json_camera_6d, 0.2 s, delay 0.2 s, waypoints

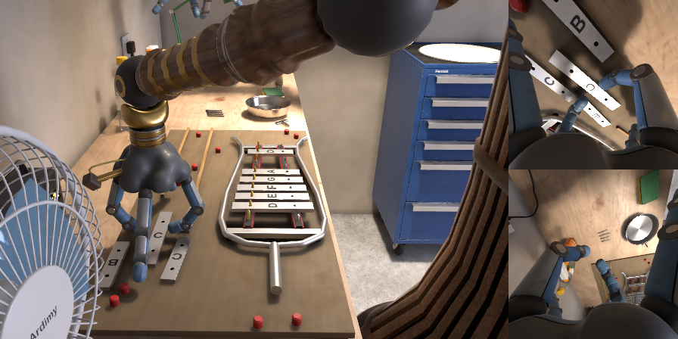R -173 -496 1433, 0 90 44, 53 38 -76, 23, tips 0 -21 179, 146 0 158, 0 21 179, -144 0 159. L -178 114 840, 0 90 44, -100 0 1, 36, tips 0 28 163, 144 0 159, 0 -27 163, -146 0 158. Base. Camera 499, 0 -90 -44
{"right": {"position": [-0.173, -0.496, 1.433], "rotation": [0.848, -0.231, 0.477, 0.530, 0.375, -0.760], "gripper": 0.023, "thumb": [0.000, -0.021, 0.179], "index": [0.146, 0.000, 0.158], "middle": [0.000, 0.021, 0.179], "ring": [-0.144, 0.000, 0.159]}, "left": {"position": [-0.178, 0.114, 0.840], "rotation": [-0.008, 0.442, -0.897, -1.000, -0.004, 0.007], "gripper": 0.036, "thumb": [0.000, 0.028, 0.163], "index": [0.144, 0.000, 0.159], "middle": [0.000, -0.027, 0.163], "ring": [-0.146, 0.000, 0.158]}, "base": [0.000, 0.000, 0.000]}

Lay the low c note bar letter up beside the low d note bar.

{"right": {"position": [-0.173, -0.496, 1.433], "rotation": [0.848, -0.231, 0.477, 0.530, 0.375, -0.760], "gripper": 0.023, "thumb": [0.000, -0.021, 0.179], "index": [0.146, 0.000, 0.158], "middle": [0.000, 0.021, 0.179], "ring": [-0.146, 0.000, 0.158]}, "left": {"position": [-0.178, 0.123, 0.844], "rotation": [-0.007, 0.439, -0.898, -1.000, -0.011, 0.002], "gripper": 0.036, "thumb": [0.000, 0.028, 0.163], "index": [0.146, 0.000, 0.157], "middle": [0.000, -0.027, 0.163], "ring": [-0.145, 0.000, 0.158]}, "base": [0.000, 0.000, 0.000]}
